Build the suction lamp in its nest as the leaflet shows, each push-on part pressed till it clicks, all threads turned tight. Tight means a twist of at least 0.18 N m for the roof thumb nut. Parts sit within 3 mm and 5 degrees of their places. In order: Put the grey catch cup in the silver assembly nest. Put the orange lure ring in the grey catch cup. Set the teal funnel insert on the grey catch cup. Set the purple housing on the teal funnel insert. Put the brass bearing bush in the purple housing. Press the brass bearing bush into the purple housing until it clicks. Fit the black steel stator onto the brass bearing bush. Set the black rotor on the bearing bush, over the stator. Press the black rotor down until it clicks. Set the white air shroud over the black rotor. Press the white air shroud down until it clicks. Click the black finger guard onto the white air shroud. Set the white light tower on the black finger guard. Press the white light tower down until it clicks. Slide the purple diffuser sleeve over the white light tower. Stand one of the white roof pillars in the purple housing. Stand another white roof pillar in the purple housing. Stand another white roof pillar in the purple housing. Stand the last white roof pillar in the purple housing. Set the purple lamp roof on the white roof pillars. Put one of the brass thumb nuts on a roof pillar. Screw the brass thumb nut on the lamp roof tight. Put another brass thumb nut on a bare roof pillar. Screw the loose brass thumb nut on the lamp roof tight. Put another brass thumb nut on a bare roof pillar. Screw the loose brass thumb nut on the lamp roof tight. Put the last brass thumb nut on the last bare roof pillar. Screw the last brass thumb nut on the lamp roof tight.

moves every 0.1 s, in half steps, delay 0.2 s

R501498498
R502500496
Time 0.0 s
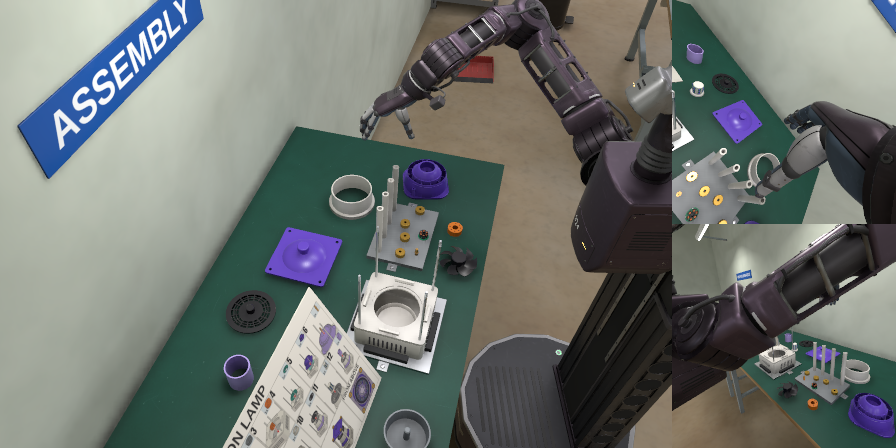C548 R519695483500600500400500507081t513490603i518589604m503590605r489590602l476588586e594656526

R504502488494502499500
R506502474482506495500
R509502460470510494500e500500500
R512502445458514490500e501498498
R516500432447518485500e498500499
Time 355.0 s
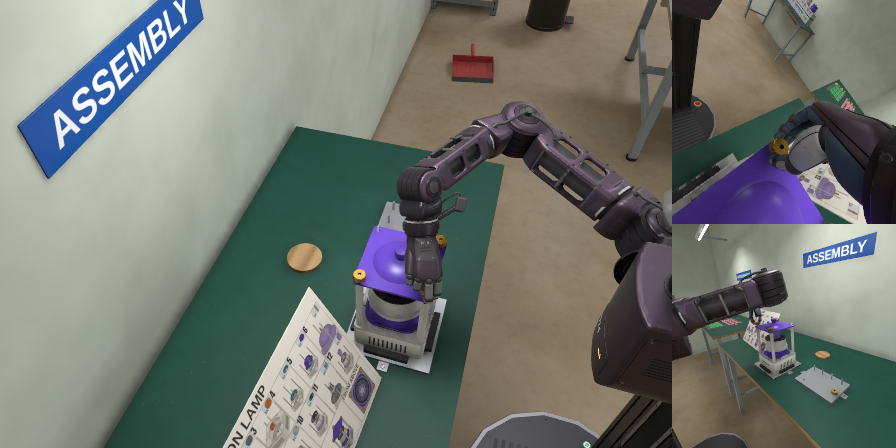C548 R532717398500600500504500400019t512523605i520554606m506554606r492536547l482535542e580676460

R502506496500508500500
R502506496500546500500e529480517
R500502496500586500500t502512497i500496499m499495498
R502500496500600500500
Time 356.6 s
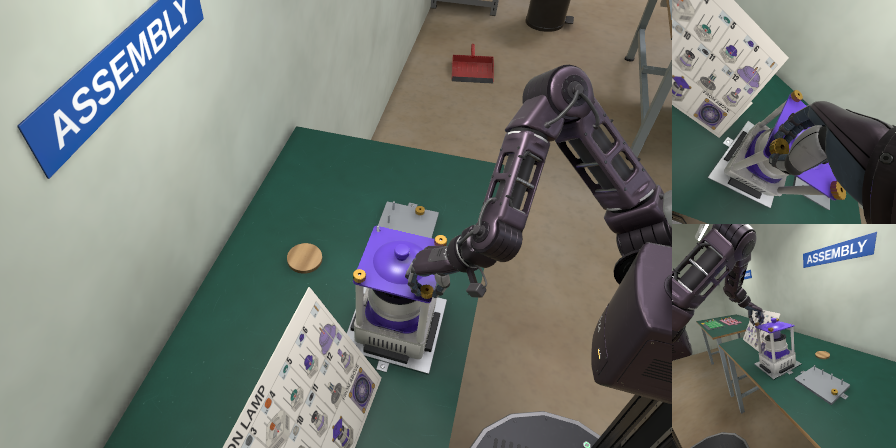C548 R531718397500600500413500550018t512523604i520553605m506554605r492536547l482535542e583641436

R499500497500582500500t501506499i500498500m500497499e487486410
Rt499500500i500501500m500501500
R501500498501476498500t500497500i500502500m500502500
R501500498501424498500t500495500i500504500m500504500
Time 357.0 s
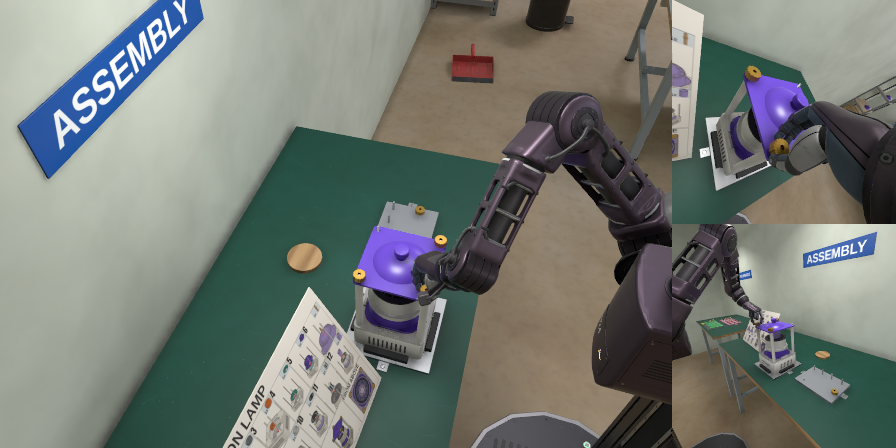C548 R531718398500600500469500595018t512523604i520553605m505555606r492536547l482535542e578636414

R504500496498396499500t501495500i500506500m500506500r500500501l500499502e525508598
R504500496498390499500i500505500r500498505l500498504e522534630
R501500498500388500500t501499500m500502500r500499504l500499503
R500500500500388500500i500502500r500498505l501498503
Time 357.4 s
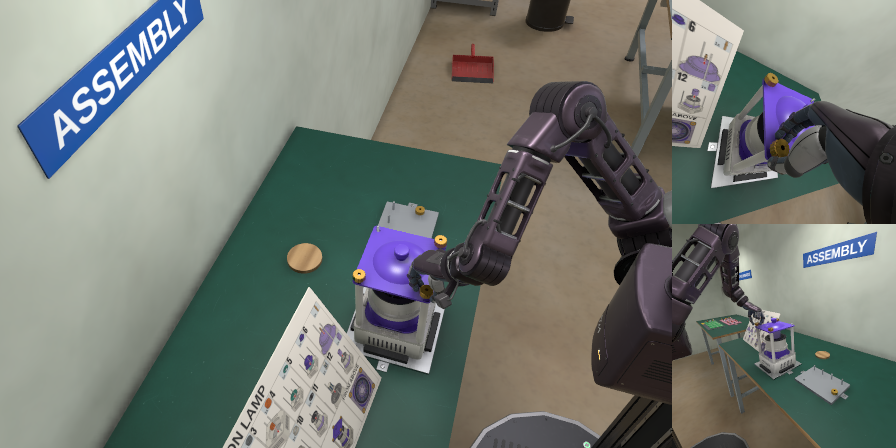C548 R531718397500600500432500573027t512518604i520557605m505559606r492536547l482535543e582636424

R502498496500392500500r500499504l501500504
R502498496500400500500r500499504e536540574
R502500496498406499500r500500502e526548565
R499500497498410499500r500500501l500500501e510570564
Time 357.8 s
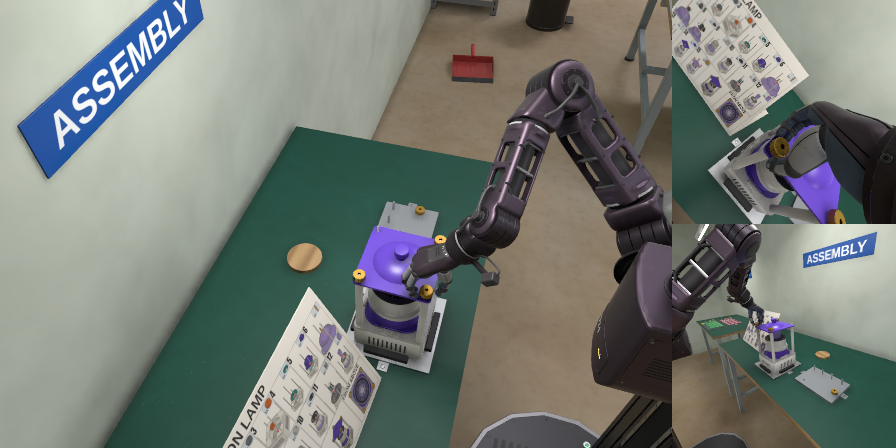C548 R531718397501600501400501500031t513517604i520561605m505561606r492534553l482532548e589645448

R498498499499412502500e495598563
R498500499499408502500e479616550
R500502500500404500500t500501500i500499500m500498500e467608526
R501502498500396500500t500505500i500496500m500494499
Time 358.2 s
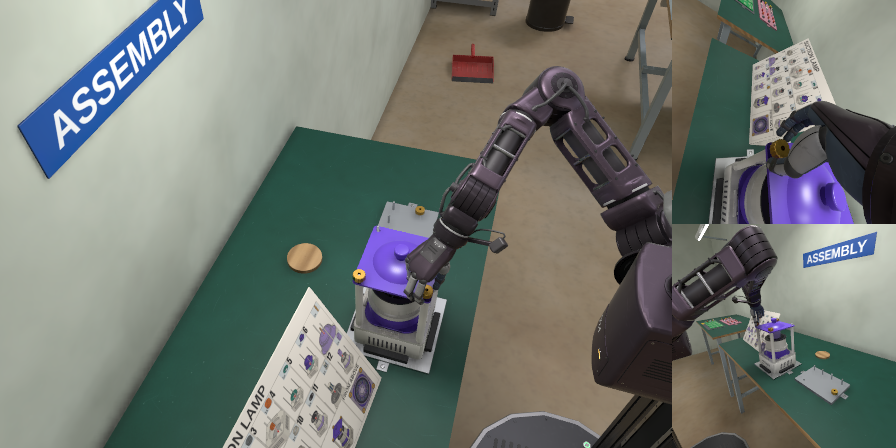C548 R531718397500600500423500437031t513517604i520561605m505561606r492534555l482533550e591660462

R502500496500390500500
R502498496499416502500t500505500i500496500m500495500
R502498496499460502500t500502500i500496500m500496500
Rt500499500i500496500m500498500
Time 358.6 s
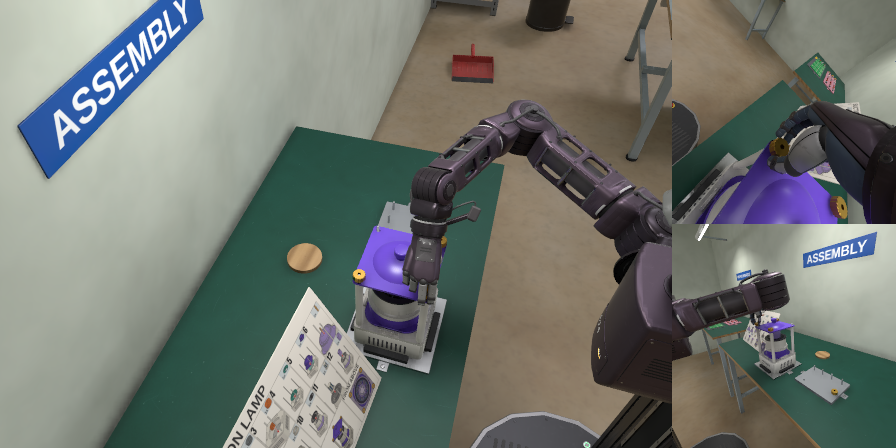C548 R531718398501600500486500401024t513520604i520558605m505556605r492534555l482533550e582679463

R504500497i500496500m500501500
Ri500495500
R501500498503528499500t500505499i499499500m500497499e517484511
R499500497503574499500t501510498i499498499m500495498r500500498l500500499
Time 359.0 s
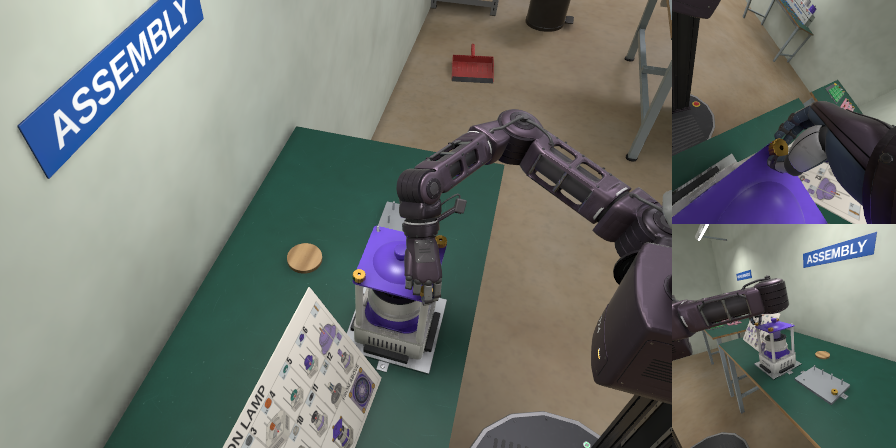C548 R531718397500600499504499400022t513520605i520554605m505555606r492534555l482533550e579681461

R501500498502598501500t501508499l500500498
R502498496499600502500t502508498i499495498r500500497e547436513
R500498496499596502500t502510498i499493498m500495499l501500498e537418494
R502498496499592502500t503511497m500494498r500500498l501501498
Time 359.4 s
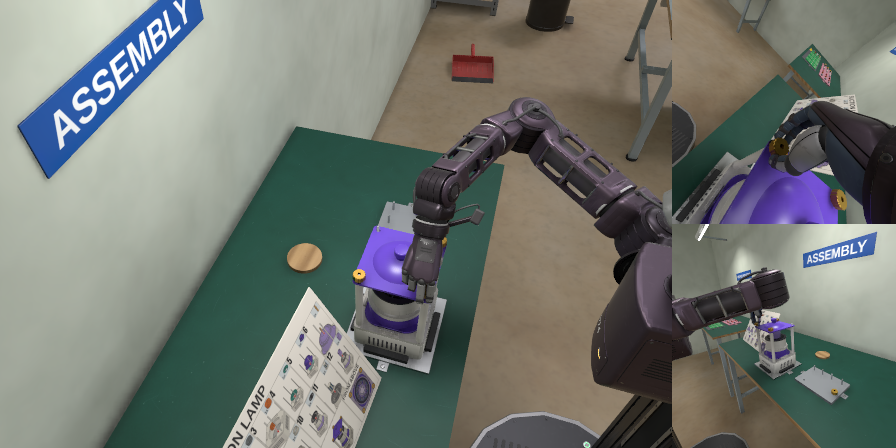C548 R531719398501600501460501408019t512522604i520554605m505554605r492534554l482533549e586675465

R502498496500590500500t503513497i499493498r500500498
R500498496500598500500t503514496i499492497m499493497r500500498l500500498
R500498496500608500500r500500498l500500498
R500498496502610501500t504514496r500500498
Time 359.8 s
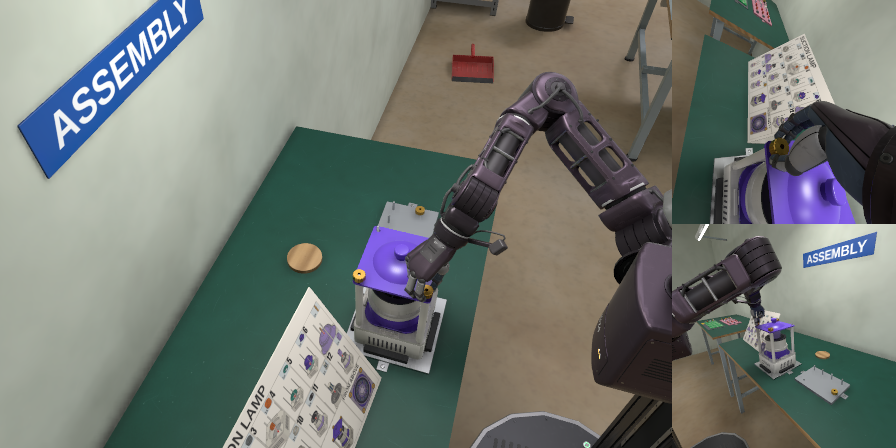C548 R531719398501600500411501454019t511523604i520554605m506554605r492534551l483534546e591660461

R500498496502612501500r500501498l500500498e459434399
R500498496502612501500e475408364
R501496498502612501500e479422355
R501496498503614499500e479452368
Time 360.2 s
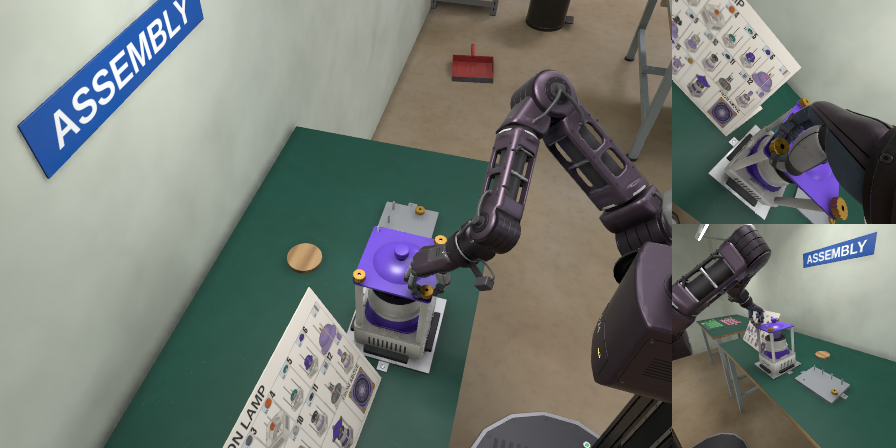C548 R531719398501600499405501533018t511523604i520553605m505554605r492534549l482534544e583649446

R501498498503610499500t503512497i498493498m500495498r500501499l500501500e481474378
R499498497502576501500t501505499i499497499m500498499
R499496497502528501500t500499500i500501500m500501500r500499500l500499500
R500498500501470498500t500497500i501503500m500503500r500499501l500499500e512490513
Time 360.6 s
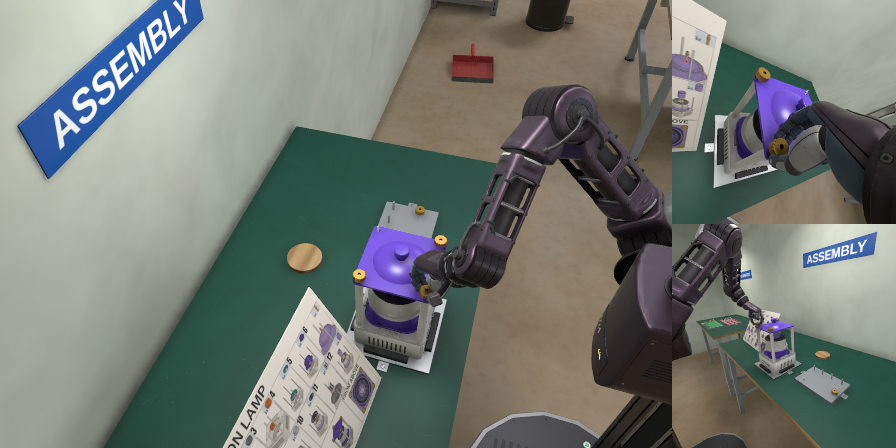C548 R531719398500600499460501592018t512523604i520553605m505553605r492535548l482534543e578637418

R501498498500420500500t500496500i501505500m500505500
R504498497500396500500e529506593
R504500497500390500500i500503500m500504500r500500501l500500501
R501500498500388500500t501499500i499502500r500500503l501500503
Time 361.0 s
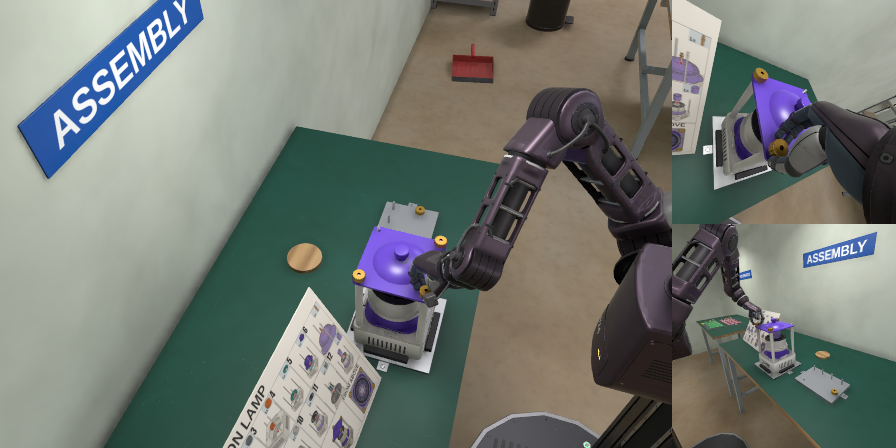C548 R531718398500600500446500584025t512519604i521557605m505557605r492534548l482533543e580636420

R501500498500390500500r500499503l501499503
R502500496500394500500i499501500r500499503l500500504e539538591
R502500496500404500500r500499502l500500503
R500500496498408499500i500501500
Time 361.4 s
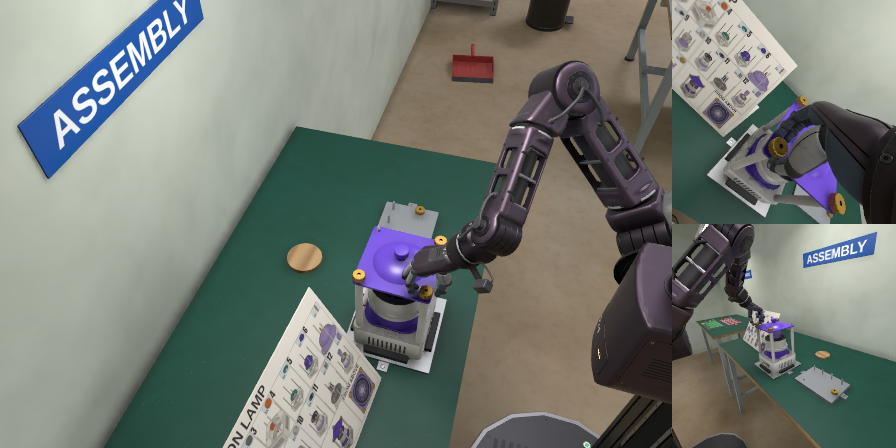C548 R531718397500600500401500517030t512518604i520560605m505560605r492534551l482533546e588642443

R499498497500414500500r500500502e509566563
R498498499499418502500l500500501e492598565
R500500500500412500500l500500501e477622558
R502502501500404500500r499501501l500500501e467618535
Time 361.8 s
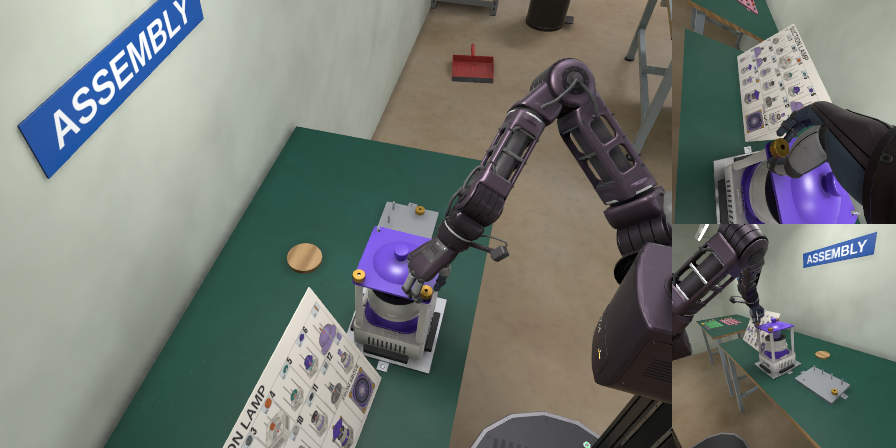C548 R531718397500600500413500451031t512518604i520561605m505561605r492533553l482533549e592652457

R503502499500396500500t500505500i500496500m500496500
R502500496500390500500
R501498494499412502500i500496500m500496500r500500501
R502500496499456502500t500504500i500496500m500501500
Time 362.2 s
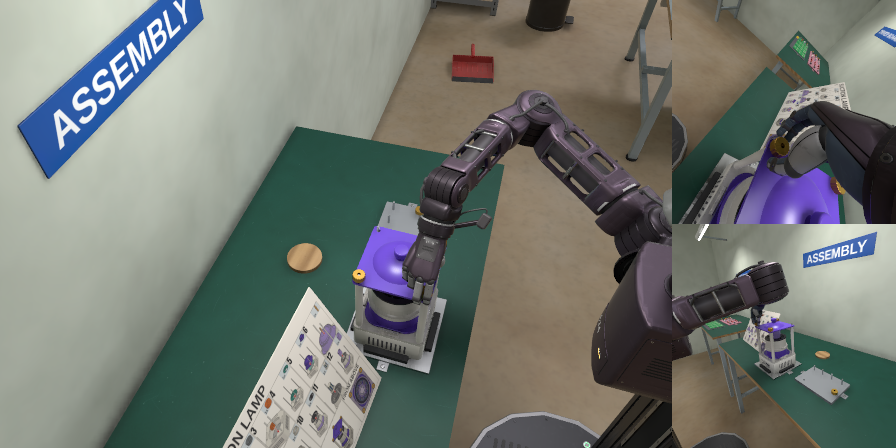C548 R532718398501600500465500406029t512518604i520560605m505560605r492534555l482533550e586675464

Rt500499500i500496500
Ri500496500
Ri500496500
R500500496502524501500i500496500e514482507
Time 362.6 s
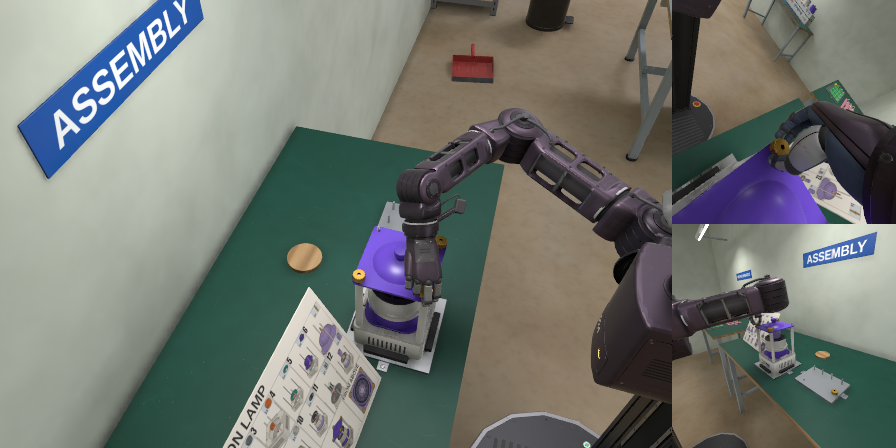C548 R532718398500600499504499400022t513522605i520555605m505558605r492534556l482533550e580680461

R499500497503568499500t501506499i499499499m500498499r500500499
R500498500500596500500t501511498i499497499m500496499r500500498l500500498
R499498497499600502500t501512497m500495499r500500497l501500498e547438513
R497498496499596502500i499493498m500495499e538418492
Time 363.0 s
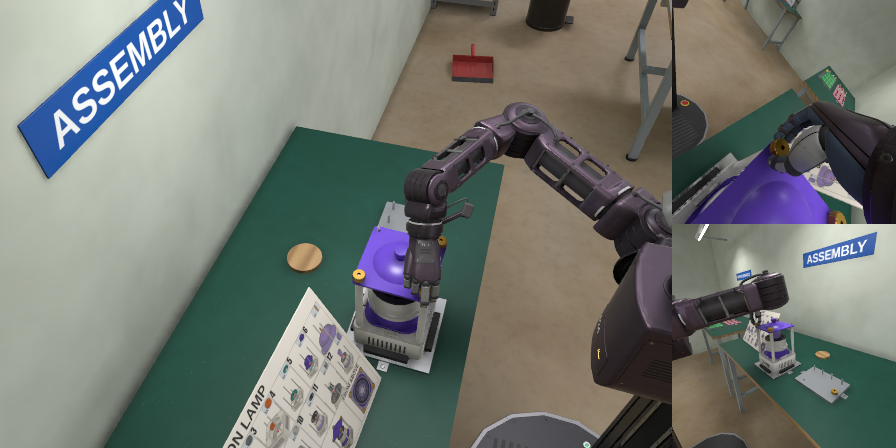C548 R531719397501600501481501402022t513521604i520553605m505559605r492534555l482533550e583677463

R497498496500592500500t501510497i498492497m500494498r500500498l501501498
R499498497500590500500t500511497i498491497r500500498
R498498499500594500500i499492497r500500498l500500498
R498498499500602500500i499493498r500500498l500500498
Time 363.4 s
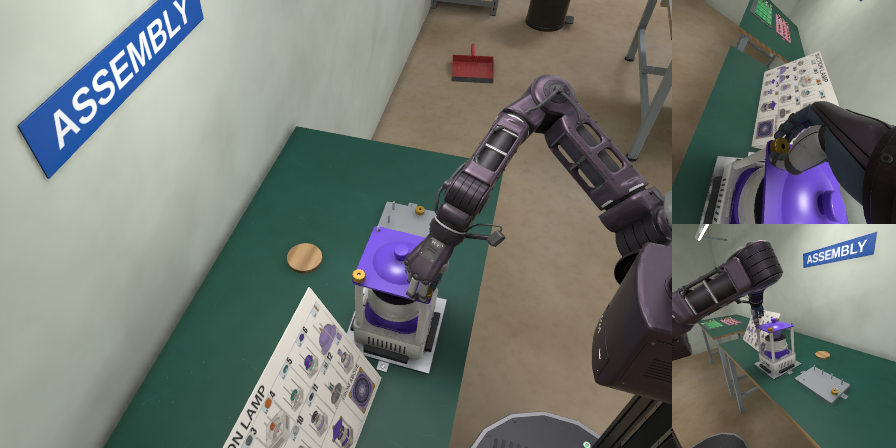C548 R531719397500600501421501438018t513524604i520553605m505557605r492533553l483533548e591662462

R498498499499608502500t501512497r500500498
R498498499499610502500e455454417
R498498499500612500500r500501498l500501498e466428382
R498498499500612500500t501510497i499494498m500496499e477422359
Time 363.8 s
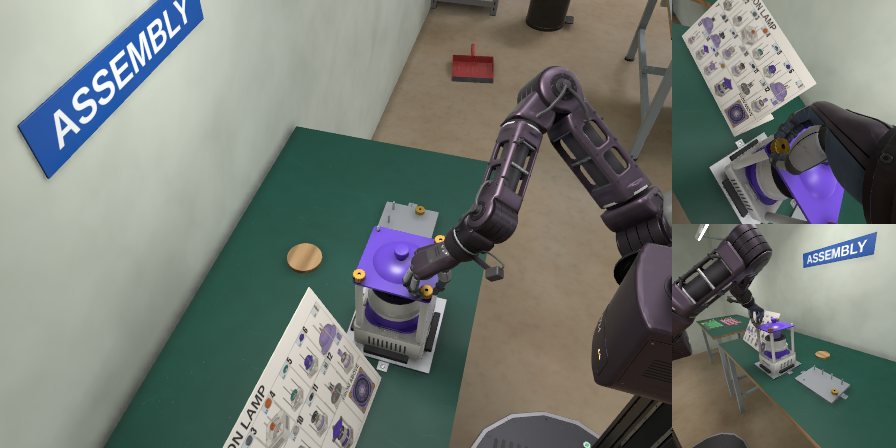C548 R531719397501600500400501506018t512524604i520553605m505557604r492533550l482533545e586652452

R499498502502612501500t501508498i499495499m500498500e477452372
R501498503502612501500t501509497m500497499r500501499l500501499e478474384
R502498501500588500500t500505499i499497499m500498499e488484409
R501498498500542500500t500501500i500500499m500500499r500500501l500500501
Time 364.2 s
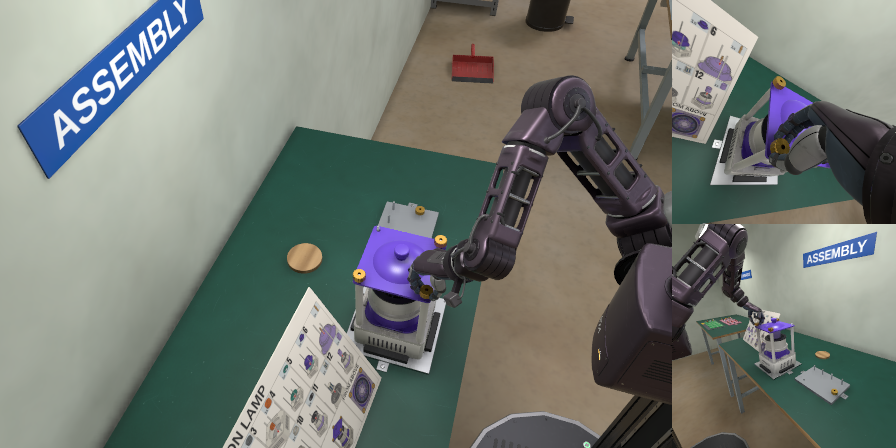C548 R531718397500600500438500578018t512524604i520553605m505557605r492534548l482534543e580638426

R502498501500484500500t500498500i500502500m500502500r500499501l500499501
R502498501500432500500t501496500i500504500m500504500
R503500499500398500500t501496500i500505500e529500584
R502500496500388500500m500501500
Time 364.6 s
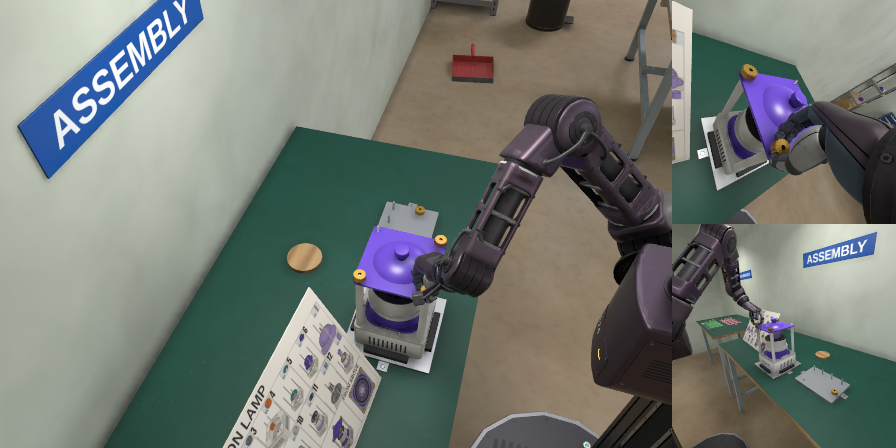C548 R531718398500600500467500594021t512522604i520554605m505558604r492534549l482535544e578636415

R502500496498390499500i500504500r500500501l501500501
R502500496498390499500t500499500r500500503l500500502
R502500496499394502500m500500501r500499503l500500503
R502500496499402502500r500499503e533536577
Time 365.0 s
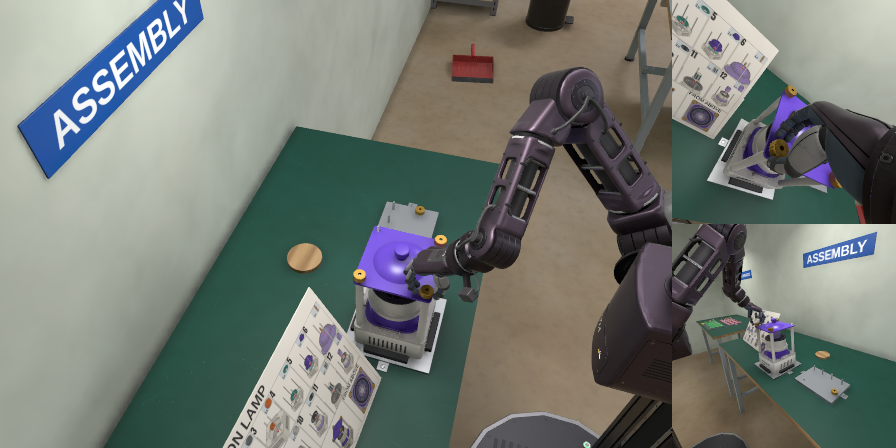C548 R531718397501600500410500543029t513518604i520559605m505560605r492534549l482534544e585638434

R502500496500406500500m500501500r500500502l500500502
R500500496500412500500r500501503l501499503e512556560
R499500497500416500500e496594570
R498500499500414500500r500500502e482622567
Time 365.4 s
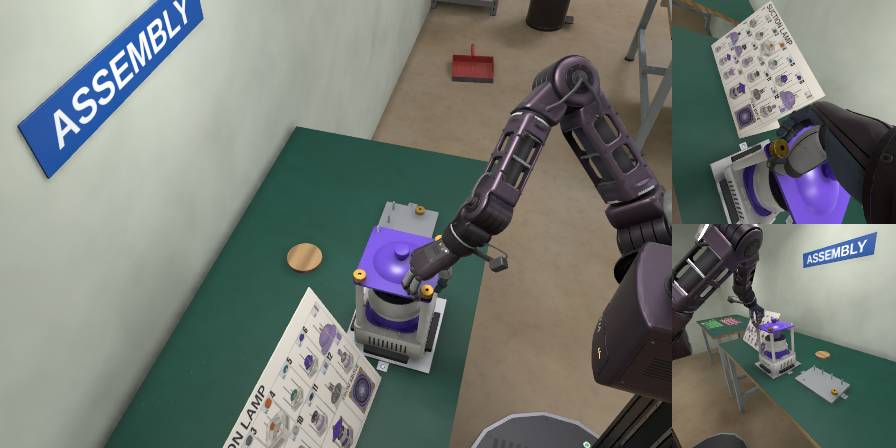C548 R531718397500600501405500469030t513518604i520560605m505561605r492533553l482534547e592646451

R499500502500406500500e470624545
R502500501500398500500i500496500m500496500
R502500496500392500500
R503500495500402500500i500496500m500496500
